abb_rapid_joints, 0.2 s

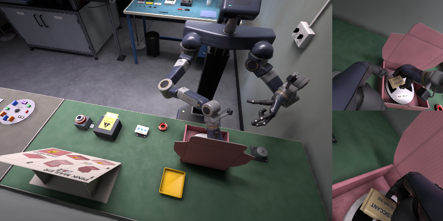R joints 14 78 -70 71 57 -70 24, 614 13 917, 1 0 -100, 87 50 1, 31, tips 15 12 124, 14 73 126, 6 45 63, -10 43 56, -22 42 51. L joints 55 66 -42 111 81 -86 81, 478 147 1092, 5 -86 -51, -94 -21 26, 96, tips 15 12 122, 24 -104 125, 7 -106 125, -10 -40 66, -22 -39 60. Torso joints 492. Base. Camera 991 -182 1699, -58 -11 -81, -20 98 1
T_ROB_R: MoveAbsJ [14.1,77.7,-69.8,71.4,56.6,-69.9,23.7], vmax, fine, tool0;
T_ROB_R: g_MoveTo 31.4;
T_ROB_R: Set_thumb [14.9,12.3,124.4];
T_ROB_R: Set_index [14.4,72.6,125.9];
T_ROB_R: Set_middle [6.3,44.8,62.6];
T_ROB_R: Set_ring [-10.0,43.1,55.6];
T_ROB_R: Set_little [-21.8,41.6,51.0];
T_ROB_L: MoveAbsJ [55.1,66.5,-41.6,111.1,80.6,-85.9,81.0], vmax, fine, tool0;
T_ROB_L: g_MoveTo 96.0;
T_ROB_L: Set_thumb [14.9,12.4,122.5];
T_ROB_L: Set_index [23.6,-104.0,124.9];
T_ROB_L: Set_middle [6.5,-106.2,125.0];
T_ROB_L: Set_ring [-10.4,-40.1,66.5];
T_ROB_L: Set_little [-21.6,-38.9,59.9];
Set_torso [492.3];
Set_base [0.0,0.0,0.0];

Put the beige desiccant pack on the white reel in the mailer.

T_ROB_R: MoveAbsJ [14.2,74.9,-70.8,70.7,54.4,-67.2,23.3], vmax, fine, tool0;
T_ROB_R: g_MoveTo 16.6;
T_ROB_R: Set_thumb [15.1,22.1,123.5];
T_ROB_R: Set_index [16.0,62.8,124.0];
T_ROB_R: Set_ring [-10.1,43.4,55.4];
T_ROB_R: Set_little [-21.1,40.7,51.7];
T_ROB_L: Set_index [24.1,-106.4,123.8];
T_ROB_L: Set_middle [6.8,-106.7,125.2];
T_ROB_L: Set_ring [-10.4,-40.2,66.5];
T_ROB_L: Set_little [-21.0,-38.7,60.1];
Set_base [-0.1,-0.2,0.0];
